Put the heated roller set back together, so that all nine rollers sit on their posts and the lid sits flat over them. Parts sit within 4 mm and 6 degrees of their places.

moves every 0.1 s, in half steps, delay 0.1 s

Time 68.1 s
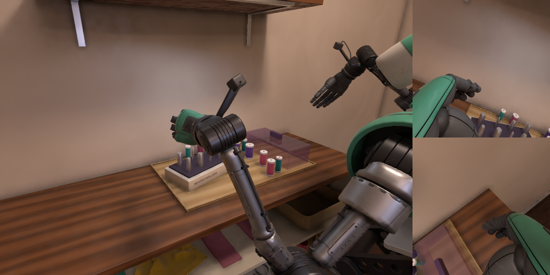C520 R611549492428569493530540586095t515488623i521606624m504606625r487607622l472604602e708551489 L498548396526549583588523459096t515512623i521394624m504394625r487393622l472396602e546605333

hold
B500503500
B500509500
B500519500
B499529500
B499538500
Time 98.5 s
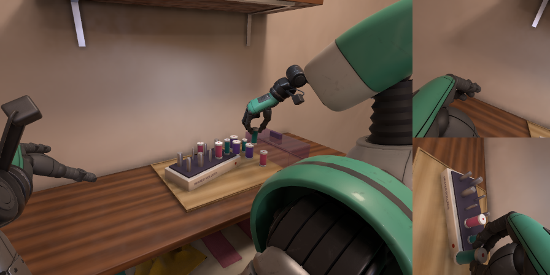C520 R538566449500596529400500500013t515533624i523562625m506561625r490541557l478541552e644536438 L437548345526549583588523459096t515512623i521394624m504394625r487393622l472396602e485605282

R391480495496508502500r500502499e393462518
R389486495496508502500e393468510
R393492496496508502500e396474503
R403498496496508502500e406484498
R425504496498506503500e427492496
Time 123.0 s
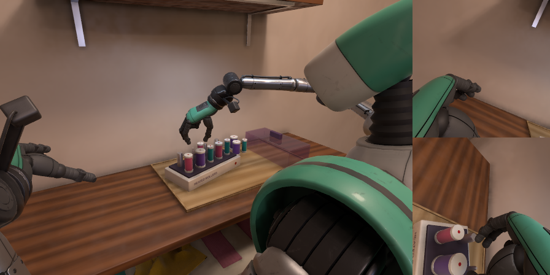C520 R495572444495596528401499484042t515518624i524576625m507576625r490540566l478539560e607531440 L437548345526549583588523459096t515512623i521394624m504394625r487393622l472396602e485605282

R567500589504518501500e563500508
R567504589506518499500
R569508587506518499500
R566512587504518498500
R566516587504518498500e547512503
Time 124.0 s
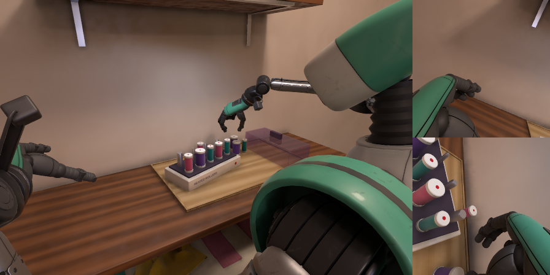C520 R528579485504594534401500514042t515518624i524576625m507576625r490540566l478539560e630537442 L437547345526549583588523459096t515512623i521394624m504394625r487393622l472396602e485605282

R517540524503506500500
R506526509
hold
hold
hold
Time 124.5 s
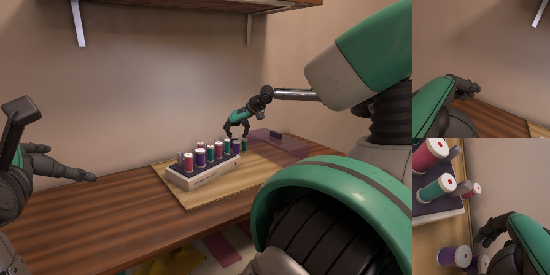C520 R533588491507593535402500519042t515518624i524576625m507576625r490540566l478539560e632540442 L437548345526549583588523459096t515512623i521394624m504394625r487393622l472396602e485605282

hold
R500510497
R498522496
R498534499
R497536500
R500532500
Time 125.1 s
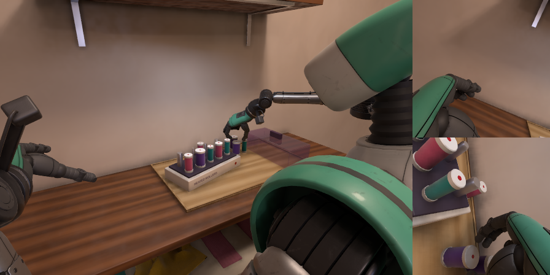C520 R532593491507593535402500519042t515518624i524576625m507576625r490540566l478539560e632541442 L437548345526549583588523459096t515512623i521394624m504394625r487393622l472396602e485605282

R500524500
R500514500
hold
R501500498
hold
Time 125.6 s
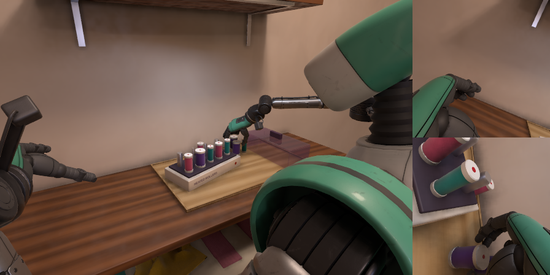C520 R532597491507593535402500519042t515518624i524576625m507576625r490540566l478539560e632543443 L437548345526549583588523459096t515512623i521394624m504394625r487393622l472396602e485605282

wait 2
Rt500502500i500498500m500497500
Rt500504500i500496500m500495500
Ri500496500m500495500
Rt500504500i500496500m500495500
Rt500503500i500496500m500495500
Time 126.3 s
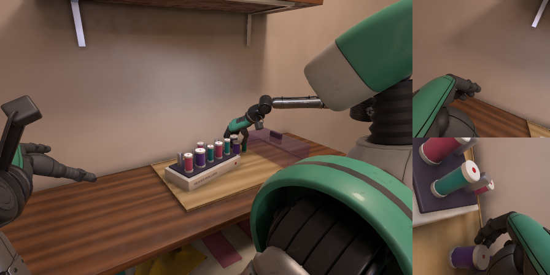C520 R532597491507593535402500519035t515521624i524572625m507571625r490540566l478539560e632543443 L437548345526549583588523459096t515512623i521394624m504394625r487393622l472396602e485605282

Rt500503500i500496500
Rt500500501i500497500m500499499
Rt501504500i500499500m500498499
Rt501508498i499498499m499496498r500500497l501500497
Rt501510498i499497499
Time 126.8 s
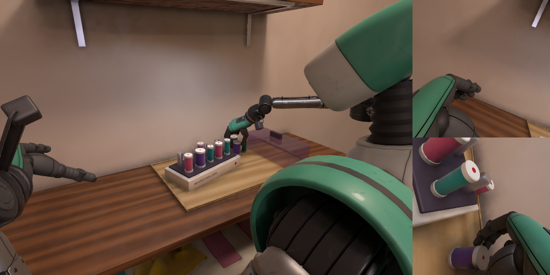C520 R532597491507593535402500519029t515524624i524568625m506568625r490540566l479539559e632543443 L437548345526549583588523459096t515512623i521394624m504394625r487393622l472396602e485605282

R500496500t500511498i499495499m500493499r500500497
R500484500i500494499m500493499r500500497l501501497
R500466500r500500497
R500440500r500500497e497476498
R496418495t500511497m500494498r500500497l500500498e499468494
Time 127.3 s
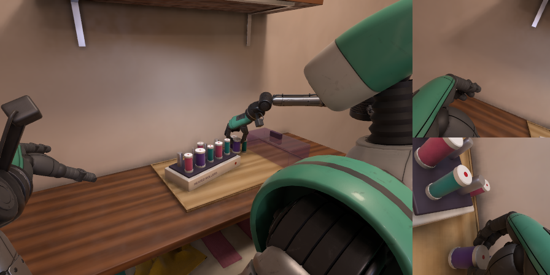C520 R532593491507593535402500519027t515524624i524567625m506567626r490540561l479540555e632543442 L437548345526549583588523459096t515512623i521394624m504394625r487393622l472396602e485605282

R480406479500494500500t500512497i499495499l500500498e485468497
R461408461497488500500r500501497l500500498e472468498
R444426444497484500500l500501498e458472500
R431440435498482499500e452470496
R424458427498480499500
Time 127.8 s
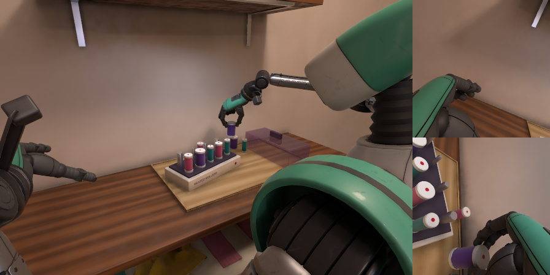C520 R523572483503594535401500510027t515525624i524567625m506567626r490541557l479540552e627535442 L437548345526549583588523459096t515512623i521394624m504394625r487393622l472396602e485605282

R421466425497478500500t500513497m500493497r499501499l500501499
R420474422497476500500
R420480422499476502500i499494499r500502499e435488491
R419484421499476502500e433486487
R417486423499478502500e431488483
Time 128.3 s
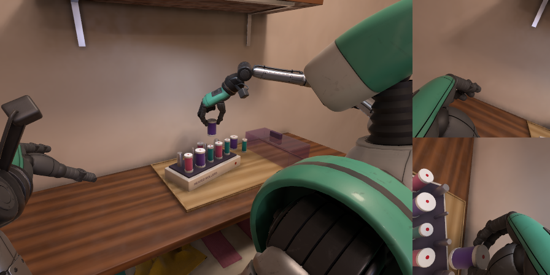C520 R500565462496594533401500489027t515525624i524567625m507567625r490542556l478542551e608530440 L437548345526549583588523459096t515512623i521394624m504394625r487393622l472396602e485605282

R417490423497478500500
R420496422497478500500
R426500428497478500500
R434502437499482502500
R453504455499486502500e459504481
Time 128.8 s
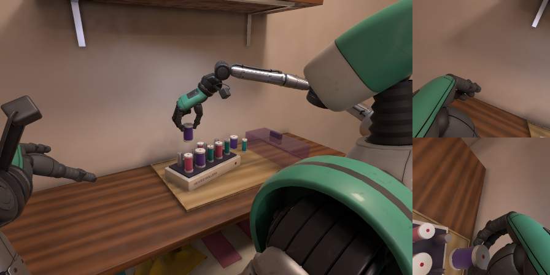C520 R480564444490595530404500470027t515525624i524567625m507567625r490543556l478542551e590531435 L437548345526549583588523459096t515512623i521394624m504394625r487393622l472396602e485605282

R471506472499492502500e475502487
R488504489499496502500e489500495
hold
R502500501
hold
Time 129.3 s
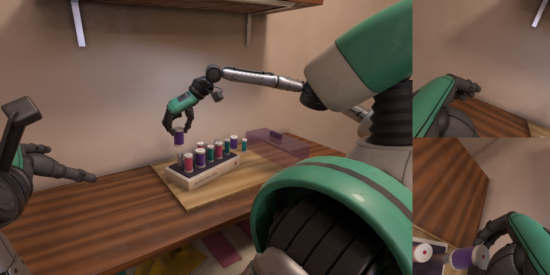C520 R476565440489595529406499467027t515525624i524567625m507567625r490543556l478542551e586531433 L437548345526549583588523459096t515512623i521394624m504394625r487393622l472396602e485605282

hold
hold
R500512500498500499500
R497526500496500495500
R497536500
R498538499
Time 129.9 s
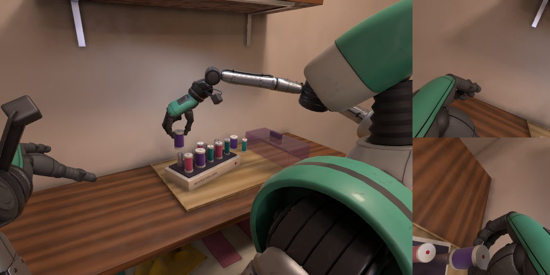C520 R476569440491596527406500467027t515525624i524567625m507567625r490543556l478542551e585533433 L437548345526549583588523459096t515512623i521394624m504394625r487393622l472396602e485605282

R500542500
R502544501
R502548501
R500550500e504516505
R500542497e500510503
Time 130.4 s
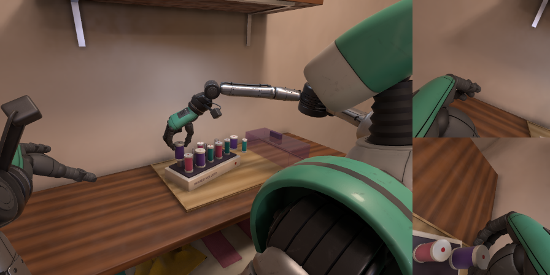C520 R476580440491596527406500467027t515525624i524567625m507567625r490543556l478542551e586537435 L437548345526549583588523459096t515512623i521394624m504394625r487393622l472396602e485605282

R500532500
R502518501
R500506500
hold
hold
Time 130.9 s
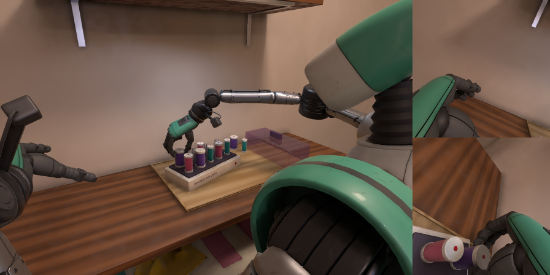C520 R476585440490596527406500467027t514525624i523567625m507566625r490543556l478542551e586539435 L437548344526549583588523459096t515512623i521394624m504394625r487393622l472396602e485605282

Rt501510498i500496499m499495499
Rt501503500i500499500m500498500
Rt500499500i500501500m500501500
Rt500499500i500502500
Rt500498500i500502500m500502500
Rt500498500i500503500m500503500
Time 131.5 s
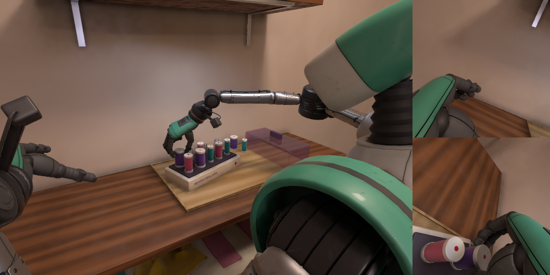C520 R476586440491596527406500467031t514522624i524569625m506568625r490543556l478542551e586539435 L437548345526549583588523459096t515512623i521394624m504394625r487393622l472396602e485605282

Rt500495500i500506500m500507500r500499501l500499501
Rt501495500i500506500m500507500r500497503
R500498500t501497500r500498506l500498505
hold
hold
